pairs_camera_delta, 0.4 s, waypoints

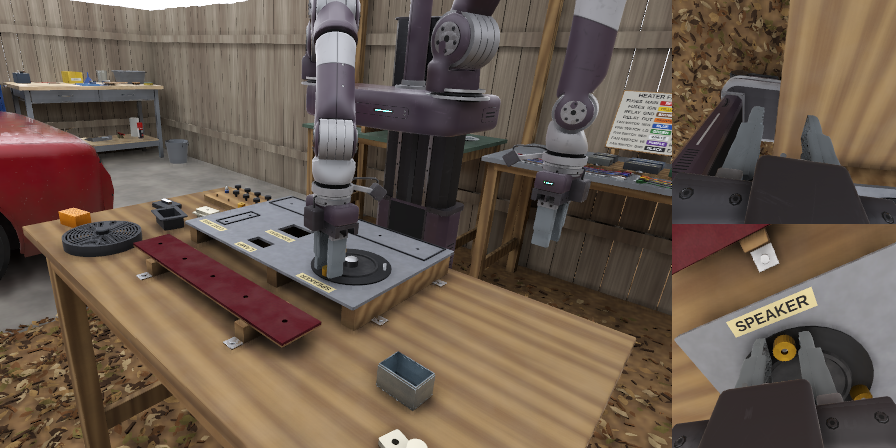R -13 74 772, -5 94 35, -57 -31 76, 29. L 386 22 793, -4 94 35, -73 21 -66, 38. Base. Camera 413, 5 -94 -35

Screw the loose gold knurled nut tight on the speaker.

R: position x=+0 y=+0 z=+0 rotation rx=+2.8 ry=-46.4 rz=-17.2 | L: position x=+0 y=+0 z=+0 rotation rx=-0.3 ry=+0.2 rz=+0.2 | base forward=+0 left=+0 turn_left=+0.0
